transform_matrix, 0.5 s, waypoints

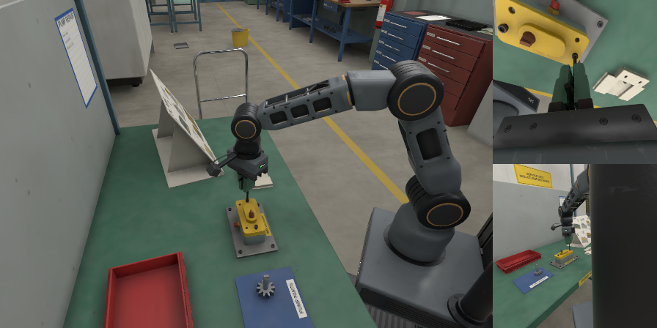R 511 151 124, 1 0 -100, 96 -28 1, 4. Base. Camera 241 696 633, 36 -72 -59, -90 -44 -1
matrix: 0.276 0.961 0.014 0.511 0.961 -0.276 -0.002 0.151 0.002 0.014 -1.000 0.124; gripper: 0.004
base: 0.000 0.000 0.000

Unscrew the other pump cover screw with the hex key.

matrix: -0.792 0.610 0.011 0.509 0.610 0.792 0.000 0.150 -0.009 0.006 -1.000 0.122; gripper: 0.000
